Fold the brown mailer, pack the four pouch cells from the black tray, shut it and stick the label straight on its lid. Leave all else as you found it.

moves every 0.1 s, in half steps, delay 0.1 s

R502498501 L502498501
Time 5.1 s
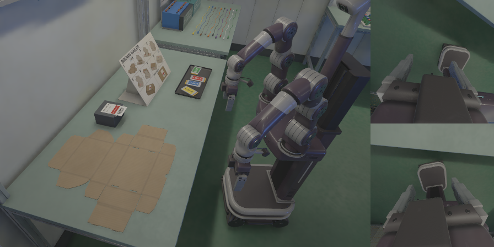C543 R566689497500600500500500600094e620599525 L562697388501600501499499600094e611606421

R502494501 L502494501
R502486501e500486500 L502484501e500486500
R503472502e500470500 L501470503e500470500
R503458502e500458500 L501458503e500458500
R502448501e503456502 L503448502e503456502
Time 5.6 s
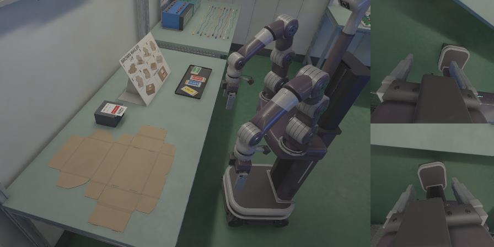C543 R566685497500600500500500600094e620596525 L562693388501600501499499600094e611603421

R502444501e505456503 L502444501e505454503
R502448501e503454502 L502448501e502454501
R501454503e500454500 L502452501e500454500
R501456503e500456500 L502454501e500454500
R502456501e500456500 L502454501e500454500
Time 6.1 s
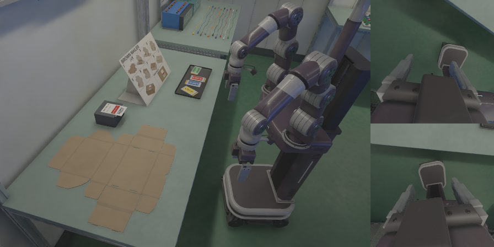C543 R566673497500600500500500600094e621584525 L562681388501600501499499600094e612591421

R502454501e500456500 L503454502e500454500
R502454501e500456500 L503454502e500456500
R502454501e500456500 L501454503e500456500
R503454502e502456501 L501454503e500456500
R503458502e500456500 L502456501e498456499
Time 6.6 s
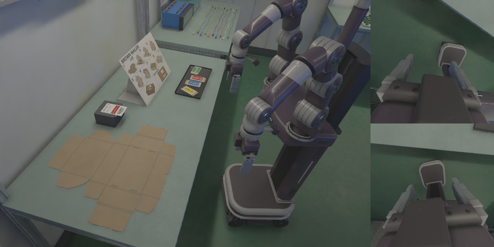C543 R566660497500600500500500600094e621572525 L562668388501600501499499600094e612579421

R502468501e495460497 L502466501e497458498
R502482501e495476497 L502482501e497476498
hold
R501498503
hold
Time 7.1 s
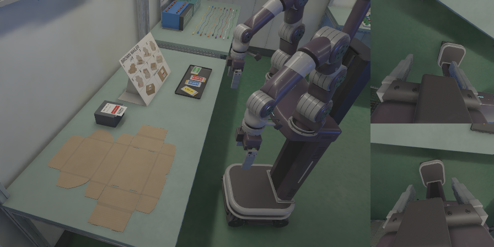C543 R566655497500600500500500600094e620564524 L562663388501600501499499600094e611571421

hold
hold
B501502499
B505507497
L502498501 B511514494
B517521492
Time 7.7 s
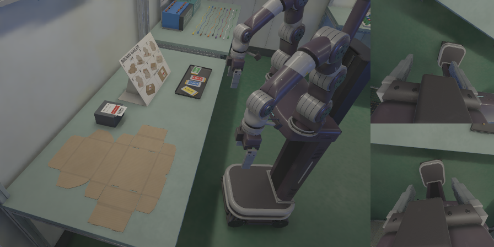C543 R566654497500600500500500600094e620564524 L561662388501600501499500600094e610571420

B523528489
B528534486
B532540483
B535545482
B539548480
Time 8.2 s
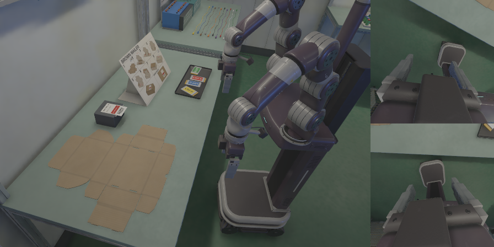C543 R555654486500600500504500600094e609564509 L547663378501600501503499600094e595571406

B542551479
B544554477
B545556477
B546556477
B545556477
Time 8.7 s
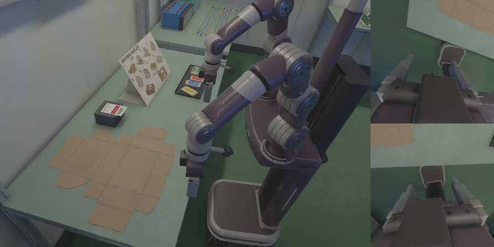C543 R531655465500600500512500599094e588564486 L514663358501600501511499599094e566571384

B544554478
B542552479
B539549480
B536545481
B532540483
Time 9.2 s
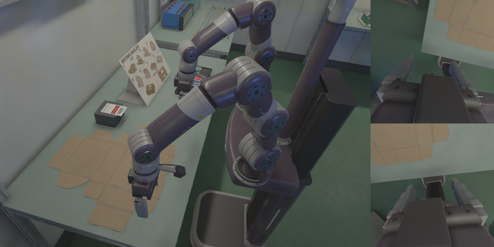C543 R507655447500600500520500598094e566564463 L481663342501600501519499598094e536571364

B528534486
B522528489
B517521491
B511514494
B506507497
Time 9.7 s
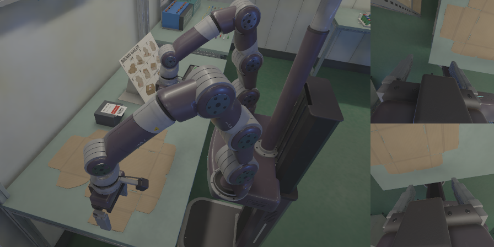C543 R492655438500600500525500597094e551564451 L461663334501600501524499597094e516571353

hold
hold
hold
hold
R468534514499500502500 L476530532502500501500
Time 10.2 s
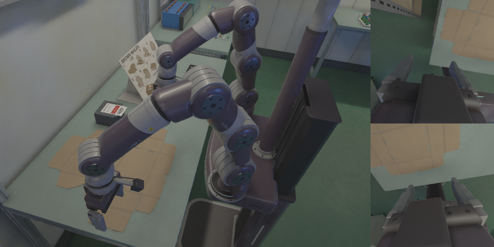C543 R490654437500600500526500597094e549564449 L458663333501600500525499597094e514571352

R437568530498500503500 L452558567503500502500
R421586538496500502500 L441572586503500502500
R418588539 L440574587503500502500
R423586538497500505500 L443572582505500503500
R424586536498500508497 L445572583505500503497
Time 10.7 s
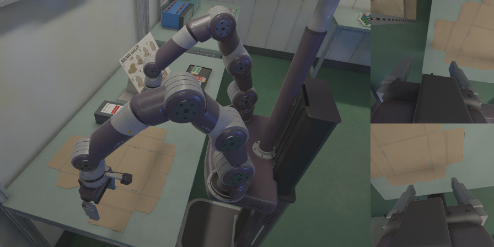C543 R475670443499600498525502597094e531572450 L447676348501600502524498597094e501578355

R424584536 L446570584505500503500
R423586538499500506500 L445572583506500506500
R423586538497500505500 L443572582506500506500
R422584537497500505500 L445572583505500503500
R422584537499498506500 L444572585505500503500
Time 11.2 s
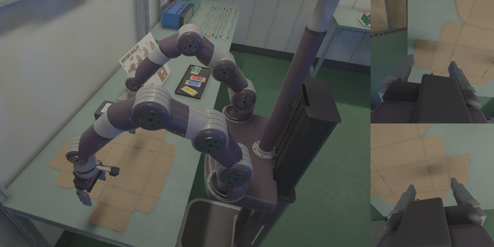C543 R454693452496600496525505597091e508590454 L431696369499600506524495597091e485593364

R427580535498498508500 L448566578504500505500
R456552522 L467542550504500505500
hold
hold
R503496499
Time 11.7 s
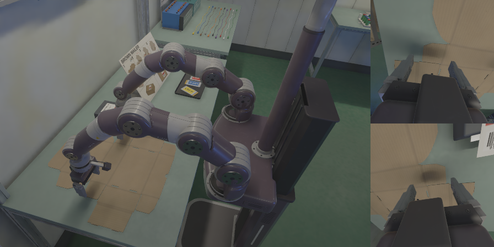C543 R439709459494600493524508597091e497607458 L420709384498600508524493597091e475608372

hold
R501508503 L501510503
R502542504499500495500 L509550508499502495500
R504576505497502489500 L519586514499502490500
R501566505 L516574512498502492500
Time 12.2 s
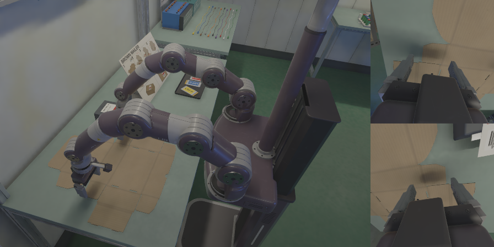C543 R440712459495600493524508597091e496610459 L421713384498600508525492597091e474611372

R501532503 L507536504
R503510499499500502500 L504512500
R505508499 L505508499
L505510499
hold
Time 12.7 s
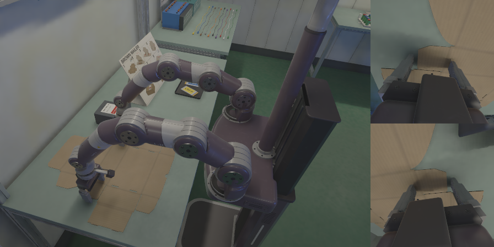C543 R440722459498600492525508596091e492619460 L422723385501600507526493596091e472619374

hold
R500502500
R500506500
hold
hold
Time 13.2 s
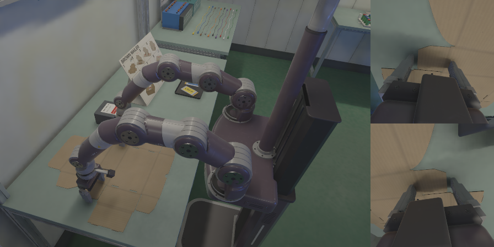C543 R440723459498600493526508596091e492620459 L422723385501600506526494596091e472619374

R497504493 L506504509
R496504488 L508502514
R493504484497498501500 L507502519
R496502484 L506500518
R497502486 L504500512
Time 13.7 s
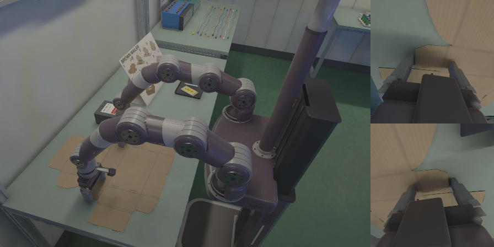C543 R439723458499600494526506596092e492620458 L423723387502600506526494596091e472619375

R497502489 L504500509
R499496490 L505494508
R499488490495498501497 L505486508504500500497
R499478490492500505500 L504478509507500500500
R498468487490500505500 L504470512512500500500
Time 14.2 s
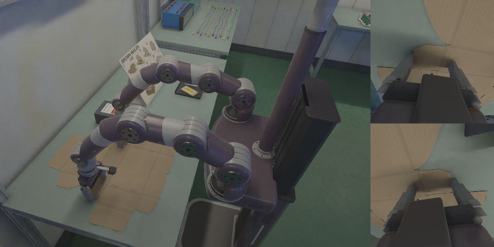C543 R439723457499600494525506597093e492620458 L423723388502600506525494597093e472618375

R498460485483500508500 L505462515519500500500
R495456481477500512500 L507456519524500498500
R494454475473500514500 L509454524530500497500
R494458475473502514500 L509458524532500498500
R499472495474504519500 L503474502533496504500
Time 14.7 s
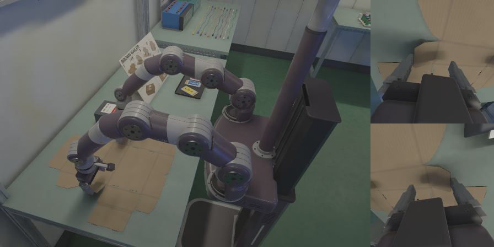C543 R438712455492598481524520595092e496611461 L424712390501598521525480595091e474611372

R506494520477506523500 L496494476530494509500
R510520534487506518500 L491522464519496507500
R511540532 L494540468510498503500
R507546516 L499546486
R502538501 L503538499
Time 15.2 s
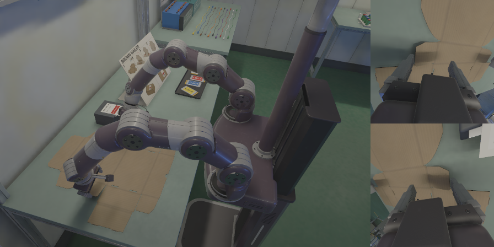C543 R439713459478592468523537590090e498609468 L422714386496592540524462590089e474612363

R502522497 L504522505
hold
hold
R500502488 L505502515
R497498477498500499495 L507498527500500500495
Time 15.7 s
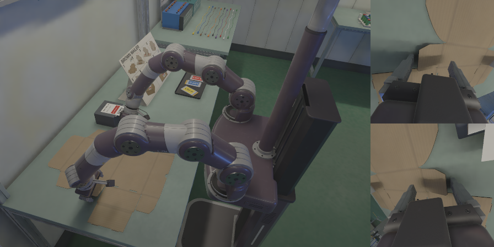C543 R439718459477592468523537590090e497613469 L422719386496592540524462590089e473616363

R497480475 L507480530
R495460478497500501485 L506462525502500501483
R495452478 L509454524
R495458474499500502485 L509460527503500499484
R493468465 L511470535
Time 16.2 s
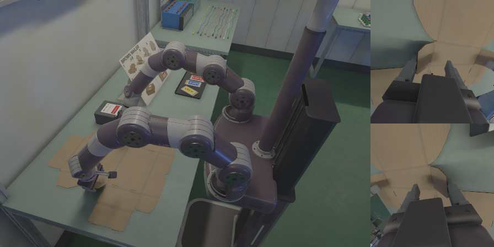C543 R438713454478592468524537590070e498609465 L424714391495592539523463590071e475611366

R489480456500500500485 L513480543500500500485
R489492453498498496500 L514488546499502497500
R490502454497498493490 L514498546499504495490
R490520454 L514518546499502495500
R489536456 L515534544
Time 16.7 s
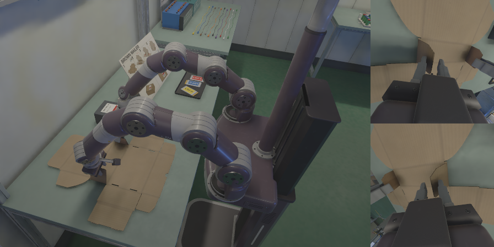C543 R435708443480592467524537590030e497608459 L427709403498592539524463590030e477608373

R491546464 L513546536
R495546474 L509546527
R498538485 L507538516
R501522494 L503522507
R505490503 L500490496
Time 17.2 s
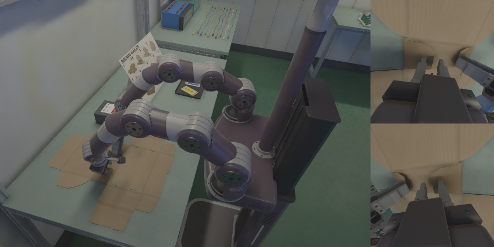C543 R433719435481592467524537590030e493617454 L429719411499592538523463590030e475615378

R506466513 L498464485
R509448531 L491446469
R514446546 L490446454
R518460555 L489460444
R525476559501498498515 L491474438498502499515
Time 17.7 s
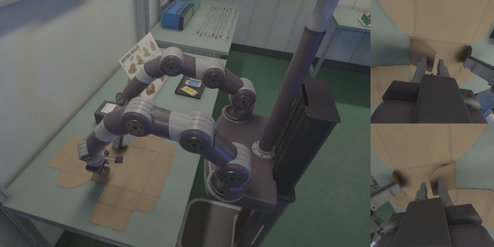C543 R434711440480592466524538590030e496610457 L427711405499592539523463590030e477609374

R553486548507496488500 L519486434489504495500
R582490531514496481527 L557492434477506491524
R603496511519496481500 L586498440475504492500
R613504499519496484515 L598506447477502495514
R614514494516498489500 L600514451479502499500
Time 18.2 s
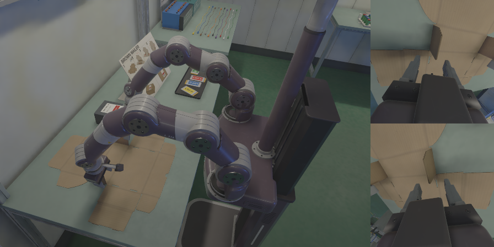C543 R450707450490596474525528593059e502601461 L436708389504596528524472593060e480602368

R610518492516498493514 L599518453481502500515
R612518493516498493500 L599520453483500501500
R613518491516500493500 L601520454485500502500
R611526488513500494500 L602526459486500503500
R599530483509500496500e507500474 L595530467489500503500
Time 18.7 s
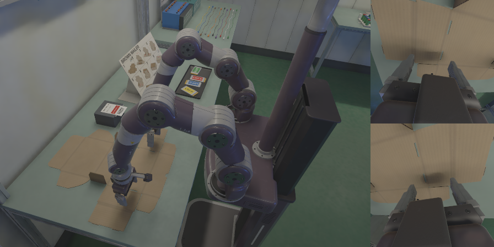C543 R478712449496599488525513596088e510592455 L461713376503599513525487596089e490593367

R563520489e499504483 L562522479493500500500
R524508498503500499500
hold
hold
hold
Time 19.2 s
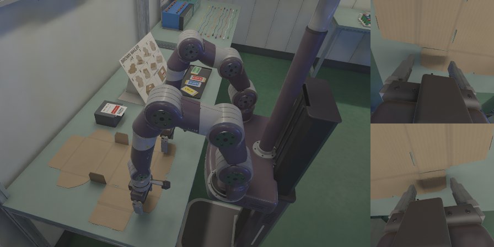C543 R492717446498600492525508596088e510592451 L474717372502600508525492596089e493593366

hold
R504498500 L504498500
R504496500 L504496500
hold
hold
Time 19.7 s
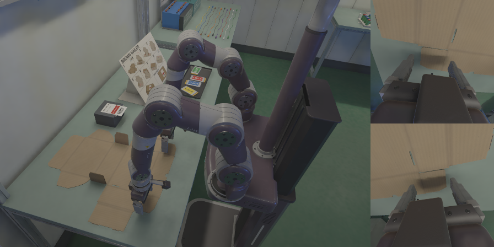C543 R492717446498600492525508596088e511592451 L475717372502600508525492596089e493593366

hold
R500518500500498500500 L504518505
R500532500 L508532510
R502530501 L506530509
R502516501 L504516505
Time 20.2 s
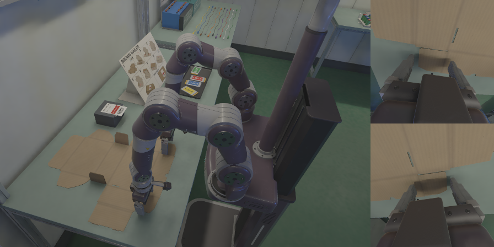C543 R492721446498600492525508597088e509595451 L475721373502600508525492596089e492596367

R502510501500500500500 L503510502
R502508501 L503508499
R502506501 L500506500
R500502500500500500503
R500502500500500500503
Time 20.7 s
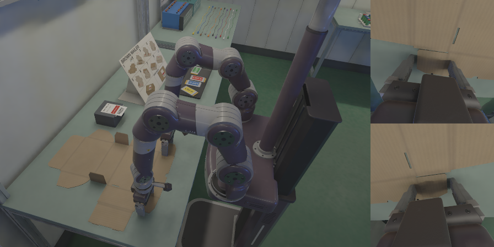C543 R492723446498600493525508597088e508598451 L476723373501600507525493597088e491599368

hold
hold
hold
R500502493 L501502505
R498502487 L502500513
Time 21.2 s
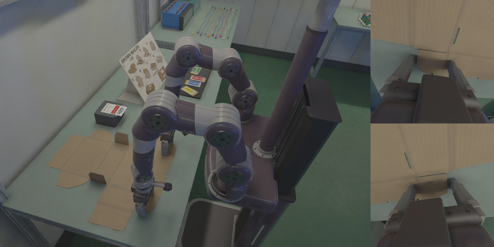C543 R492723446498600493525507597091e508598451 L476723373501600506525494597088e490599368

R498500485 L504500516
R495500485 L504500516
R494500487 L502500513
R493498489 L500500512
R495494490496498500497 L499494509
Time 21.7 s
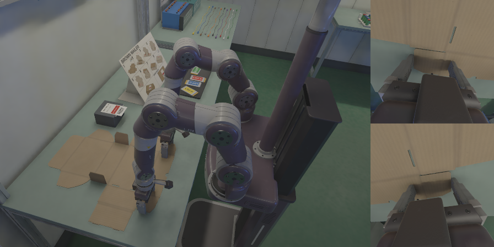C543 R492723444498600495525506597093e507598449 L476723375501600506525494597090e491598370

R494486491 L499486509
R492474490492500502500 L502476508508500498500
R493466489486500503500 L505468510511500497500
R495460485481500505500 L506460513518500494500
R493454481475500506500 L508456517526502492500
